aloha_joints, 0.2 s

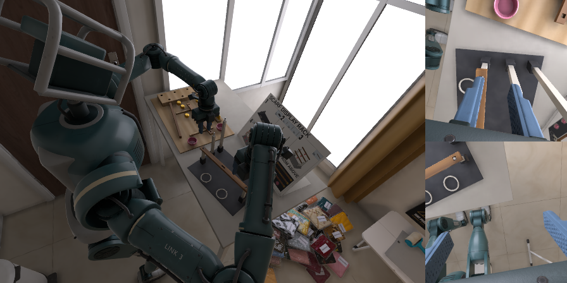R joints 107 66 -83 114 106 -109 50, 379 -300 328, -1 -2 -100, 1 -100 2, 110. L joints 98 27 -96 101 -83 86 -12, 436 70 206, 0 -1 -100, 100 8 0, 30. Torso joints 399. Base. Camera 100 -507 869, 37 56 -74, 87 -48 8
[1.711, 0.474, -1.678, 1.765, -1.451, 1.499, -0.209, 0.27, 1.869, 1.153, -1.443, 1.988, 1.849, -1.901, 0.876, 1.00, 0.399, 0.000, 0.000, 0.000]

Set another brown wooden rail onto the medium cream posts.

[1.689, 0.623, -1.713, 1.852, -1.491, 1.470, -0.316, 0.27, 1.868, 1.153, -1.443, 1.989, 1.848, -1.901, 0.877, 1.00, 0.399, 0.000, 0.000, 0.000]
